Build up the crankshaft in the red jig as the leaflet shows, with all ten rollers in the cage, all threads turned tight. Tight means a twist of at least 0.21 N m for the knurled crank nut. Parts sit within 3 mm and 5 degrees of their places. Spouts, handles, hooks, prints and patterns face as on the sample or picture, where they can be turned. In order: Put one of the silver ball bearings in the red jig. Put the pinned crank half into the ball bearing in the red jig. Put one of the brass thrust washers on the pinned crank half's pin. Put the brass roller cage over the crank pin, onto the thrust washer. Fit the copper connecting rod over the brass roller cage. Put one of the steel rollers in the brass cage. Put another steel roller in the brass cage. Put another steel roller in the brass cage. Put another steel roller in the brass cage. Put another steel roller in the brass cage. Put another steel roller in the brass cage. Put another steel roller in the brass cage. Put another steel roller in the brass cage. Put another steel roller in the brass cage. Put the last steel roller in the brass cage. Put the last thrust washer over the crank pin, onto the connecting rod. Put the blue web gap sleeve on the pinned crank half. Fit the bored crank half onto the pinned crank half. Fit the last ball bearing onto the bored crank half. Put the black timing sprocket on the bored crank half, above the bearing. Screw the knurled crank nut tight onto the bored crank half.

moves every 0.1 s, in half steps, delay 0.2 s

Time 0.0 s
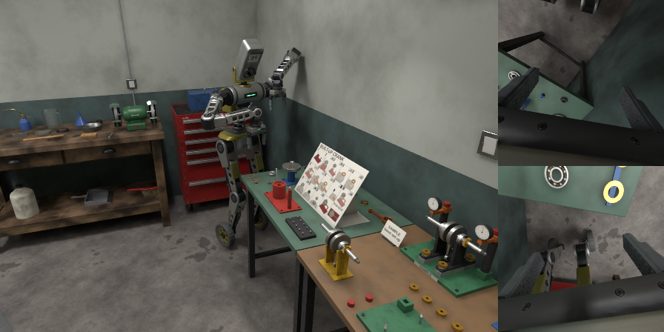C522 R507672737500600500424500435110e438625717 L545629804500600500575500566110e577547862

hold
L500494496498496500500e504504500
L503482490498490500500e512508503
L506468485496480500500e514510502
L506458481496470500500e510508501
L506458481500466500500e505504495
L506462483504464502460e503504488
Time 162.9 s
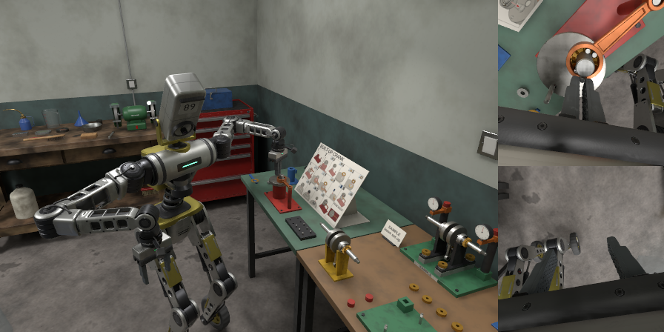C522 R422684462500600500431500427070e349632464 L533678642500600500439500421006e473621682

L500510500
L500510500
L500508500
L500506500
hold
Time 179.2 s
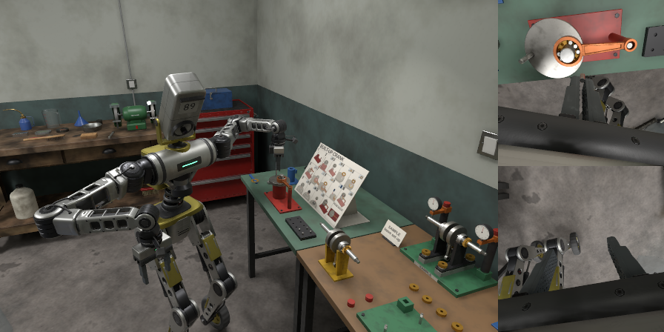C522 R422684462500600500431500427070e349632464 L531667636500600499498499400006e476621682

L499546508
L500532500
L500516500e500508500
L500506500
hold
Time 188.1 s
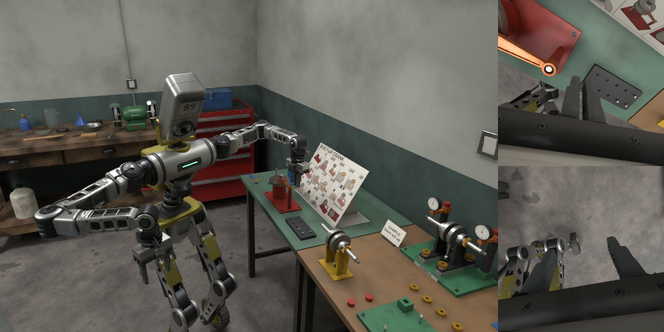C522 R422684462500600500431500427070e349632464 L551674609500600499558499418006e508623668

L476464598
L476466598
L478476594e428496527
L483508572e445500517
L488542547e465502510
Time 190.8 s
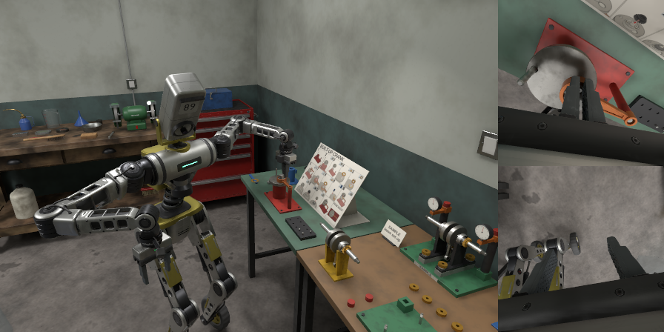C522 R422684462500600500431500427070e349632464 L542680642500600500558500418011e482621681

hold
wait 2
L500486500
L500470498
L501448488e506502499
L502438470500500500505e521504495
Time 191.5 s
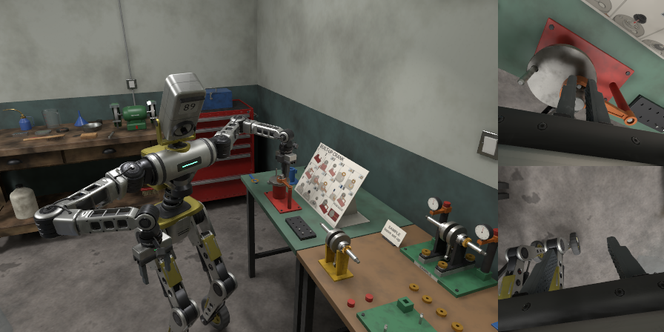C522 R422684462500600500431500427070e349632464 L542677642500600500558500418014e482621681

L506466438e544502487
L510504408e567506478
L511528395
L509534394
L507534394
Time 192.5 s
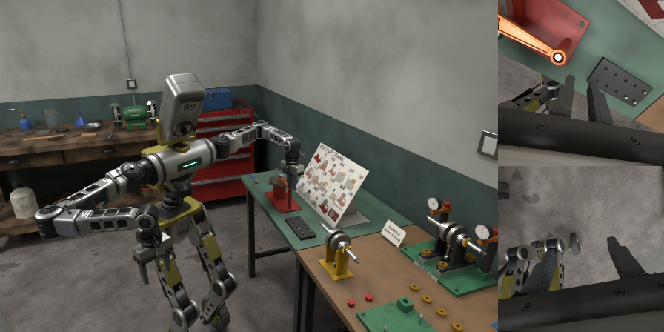C522 R422684462500600500431500427070e349632464 L546681594500600500558500419019e517626660

L511534395
L509536398
L507544410e538520420
L507554428498498500500
L505554456
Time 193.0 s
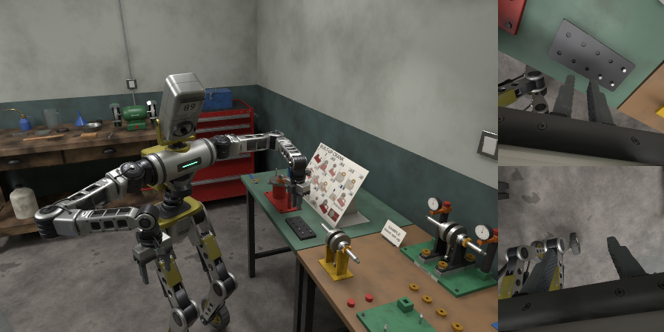C522 R422684462500600500431500427070e349632464 L549691569500600500558500419019e532633637

L500550482
L500534496
L500518500
L500506500
hold
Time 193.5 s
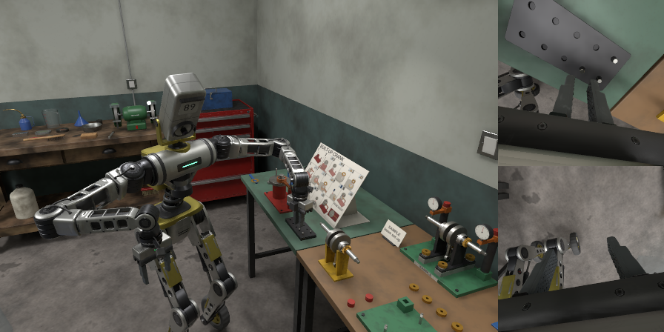C522 R422684462500600500431500427070e349632464 L549703561500600500559500419019e534637630

hold
L500510500
L500520500
L500526500
L500524500
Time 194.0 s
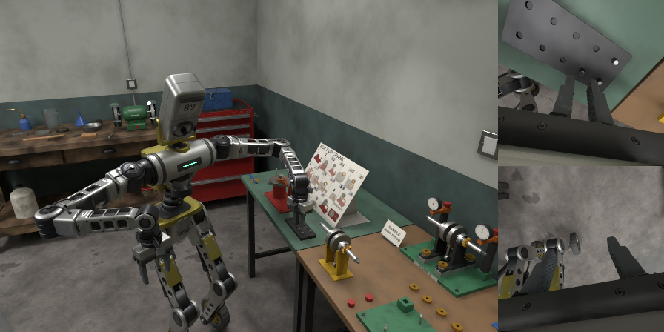C522 R422684462500600500431500427070e349632464 L549705561500600500559500419019e534638630

L500514500
hold
hold
L500500500500500500488
hold
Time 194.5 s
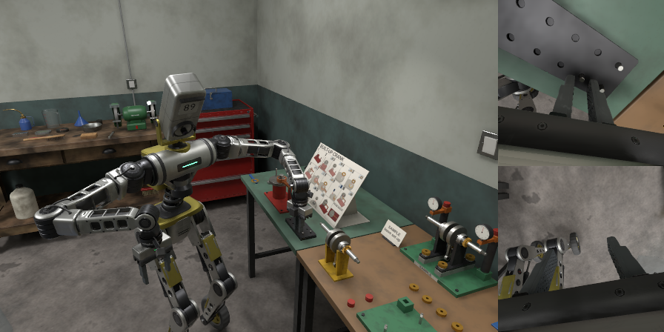C522 R422684462500600500431500427070e349632464 L549709560500600500559500419019e534639630

hold
L500500500500500500497
hold
hold
L500500500500500500506
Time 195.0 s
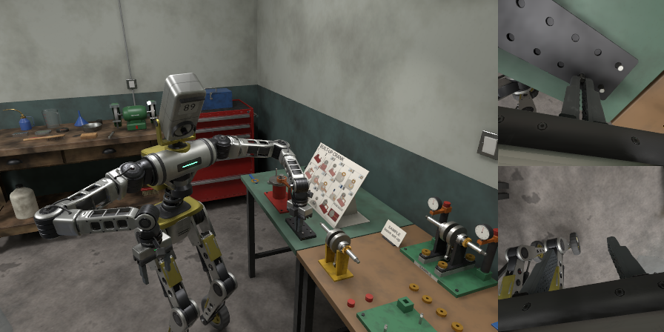C522 R422684462500600500431500427070e349632464 L549709560500600499559500419006e534639630

hold
hold
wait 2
L500488500
L500474502
L499450508
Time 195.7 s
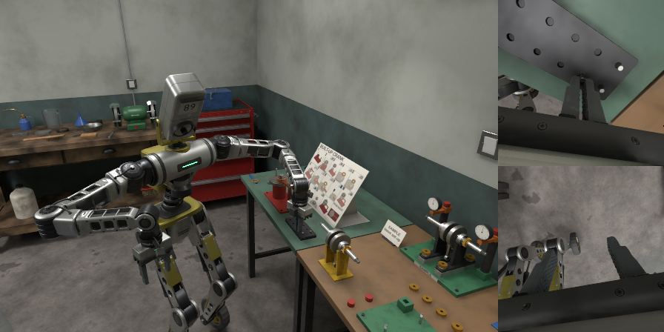C522 R422684462500600500431500427070e349632464 L549708560500600500559500419006e534639630

L496434518
L491432543
L484440566502502500500
L480448582
L479456588
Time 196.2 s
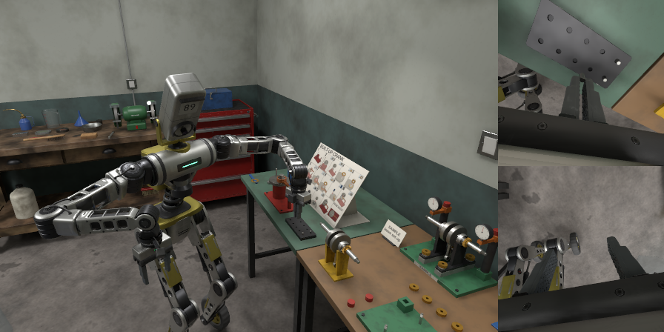C522 R422684462500600500431500427070e349632464 L547690572500600500558500419006e531633640

L476458592
L476458592
L478458592
L478460592500502500500
L478460592e419484564
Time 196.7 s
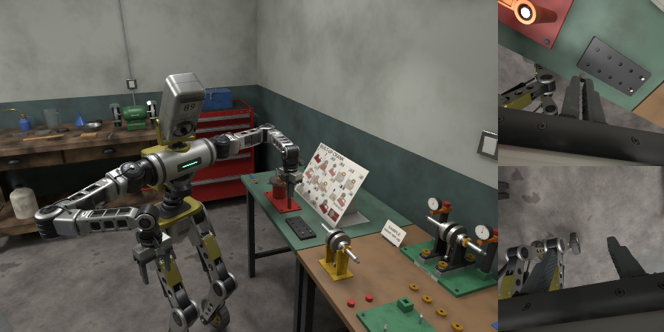C522 R422684462500600500431500427070e349632464 L541680595500600500558500419006e515625662

L479458590e419492554
L479458590
L478460592
L478464592
L479476586502502500500
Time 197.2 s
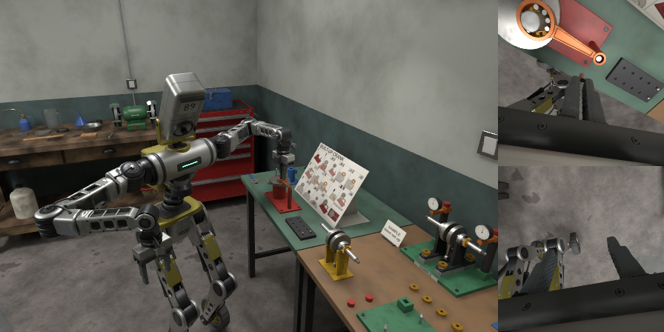C522 R422684462500600500431500427070e349632464 L535668620500600499558499418006e492622677

L486510563e442502515
L493542537e461504509
L496552518e481506504
L499544506500500500500
L500528500
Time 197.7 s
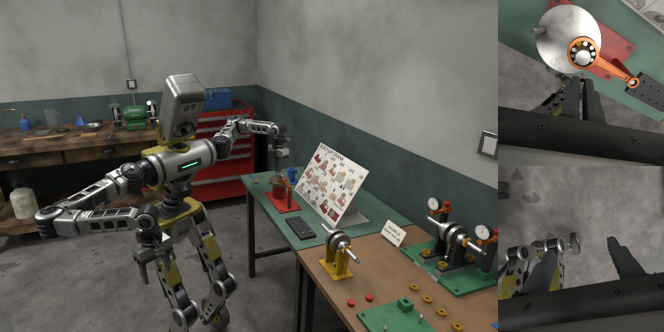C522 R422683462500600500431500427070e349632464 L532674635500600500557500418006e477622682

L500514500
L500506498
L500502500
hold
hold
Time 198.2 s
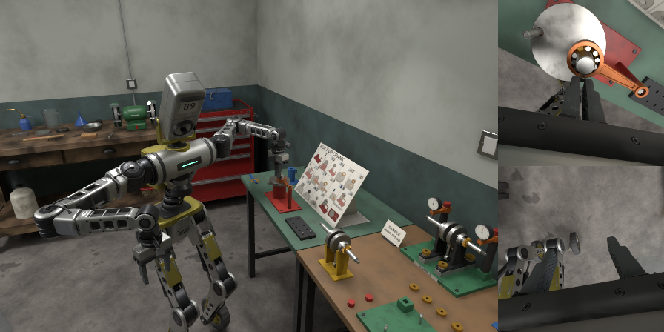C522 R422684462500600500431500427070e349632464 L532677635500600500557500418006e477622682

L502500500
L504502502
L503504504500502500500
L502508502
L500510500
L500510500
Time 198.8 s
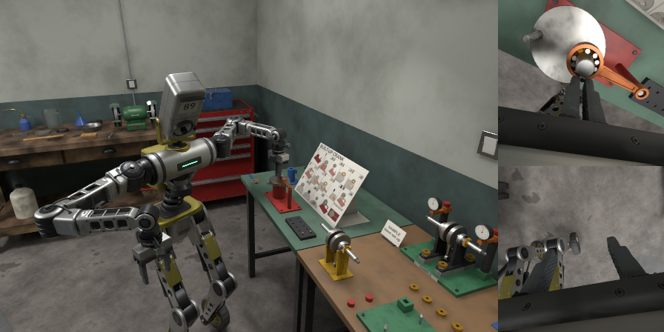C522 R422684462500600500431500427070e349632464 L533678635500600500556500417006e477622682

L500510500
L500508500
L500506500
hold
hold
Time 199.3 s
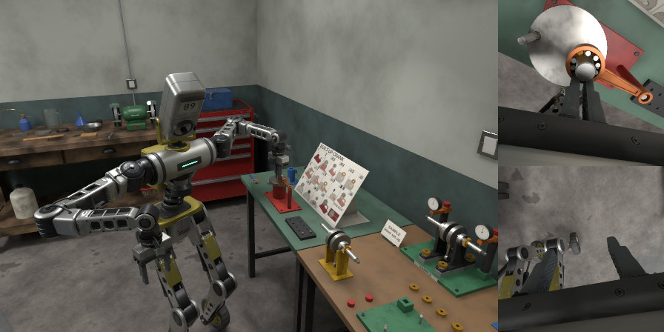C522 R422684462500600500431500427070e349632464 L533680635500600500556500417006e477622682

hold
L500500500500500500510
L500500500500500500508
hold
hold
hold
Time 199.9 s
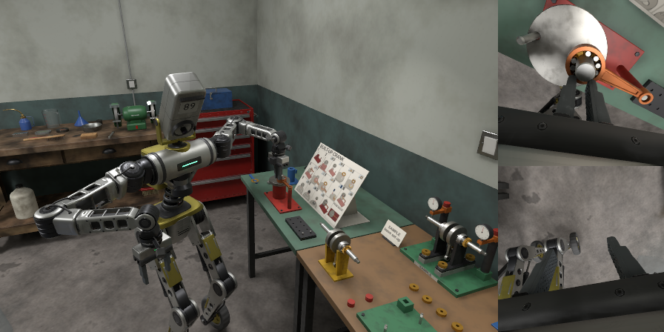C522 R422684462500600500431500427070e349632464 L533680635500600500556500417014e477622682

hold
L500486500
L500470498
L504450486500496502500
L512440469500492502505e537502493
L526468441500486500500e569506482
L535506414500480500500e595506470
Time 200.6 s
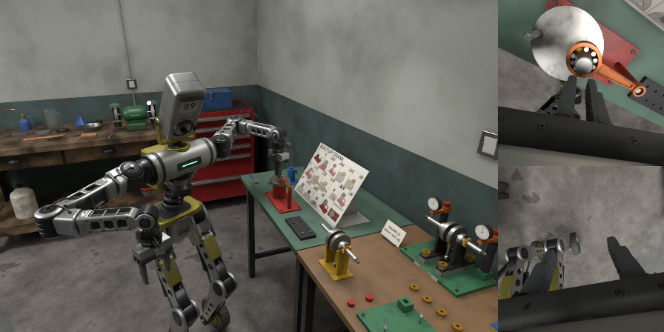C522 R422684462500600500431500427070e349632464 L534670632500600500559500419014e481622681

L541526402500476500500
L539534402500474500500
L539534402500476500500
L539534402500476500500
L539534400500476500500
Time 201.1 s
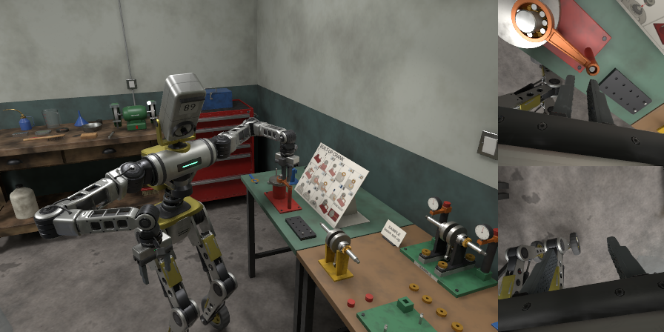C522 R422684462500600500431500427070e349632464 L543675609499600500573500432019e508624669

L539534402500476498500
L541534402498476498500
L541534402498474500500
L539534402500474500500e551520412
L538536406500476498500e544516409
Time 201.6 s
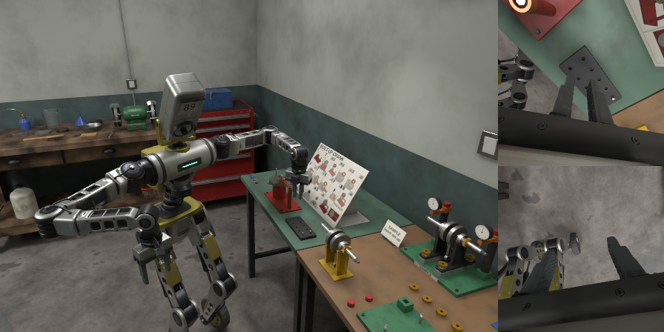C522 R422684462500600500431500427070e349632464 L555685579499600500588501453019e528630646

L535544418500480498500
L529554433500484500500
L517556460498490500500
L508550483498496498500
L502534496
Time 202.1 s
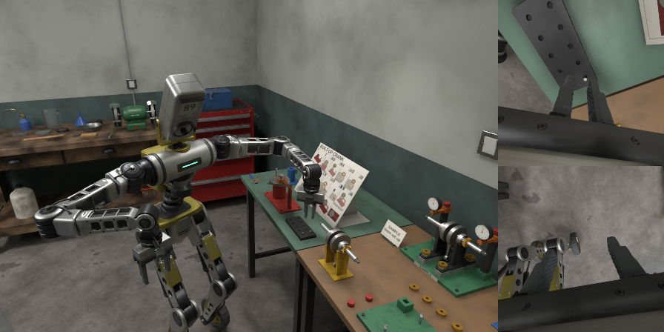C522 R422684462500600500431500427070e349632464 L562697560499600501595501468019e536636626

L500516500
L500506502
hold
hold
hold
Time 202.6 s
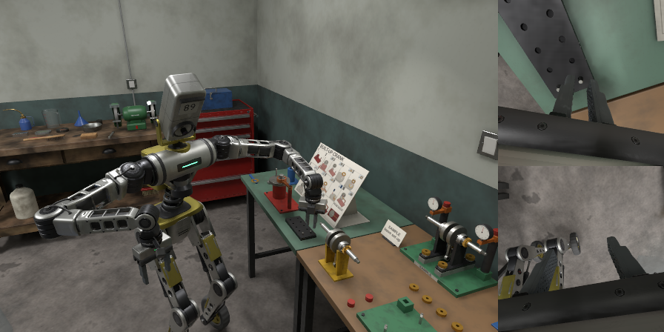C522 R422684462500600500431500427070e349632464 L563703559500600500595500469019e536638625

L502510500
L502520500
L500524500
L500522500
L500514500
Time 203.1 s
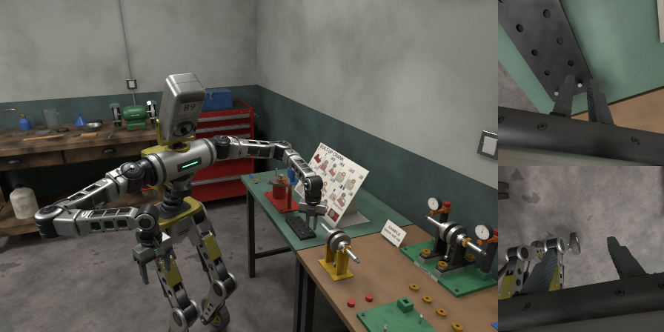C522 R422684462500600500431500427070e349632464 L563707559500600500595500469019e536639624

hold
hold
L500500500500500500488
hold
hold
L500500500500500500497
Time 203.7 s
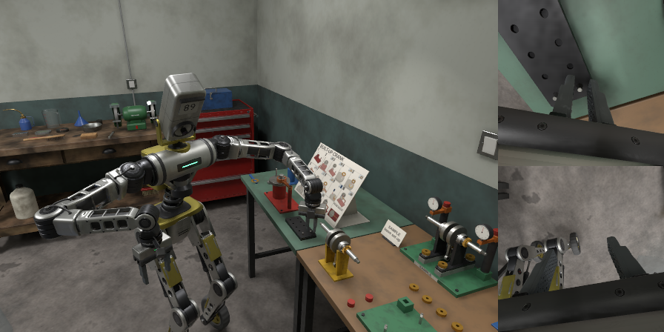C522 R422684462500600500431500427070e349632464 L563709559500600500595500469006e535640624

hold
hold
L500500500500500500507
hold
hold
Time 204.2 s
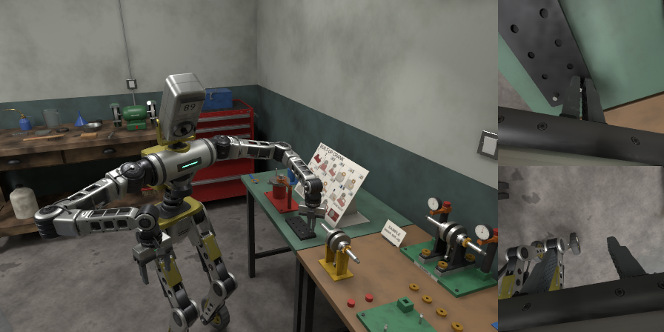C522 R422684462500600500431500427070e349632464 L563709559500600500595500469005e535640624

hold
hold
L500488500
L500470500
L500446500
L499430508
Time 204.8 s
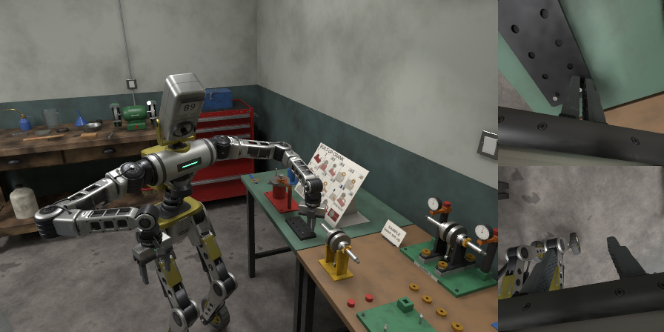C522 R422684462500600500431500427070e349632464 L563707559500600500595500469006e536639624

L493424527
L486428551
L481444574
L475460590
L472468597500502502500
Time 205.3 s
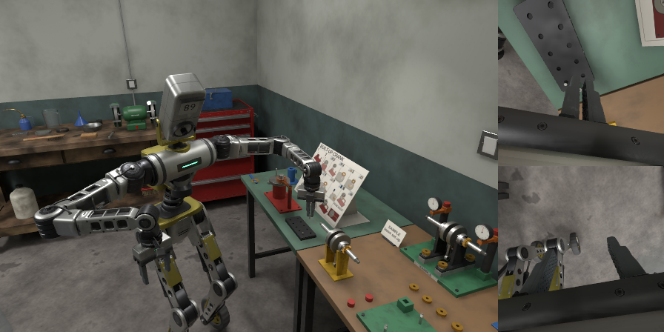C522 R422684462500600500431500427070e349632464 L561688567500600500595500469006e533632636

L473468599
L474468597
L472468597502502500500
L472468597
L474468597
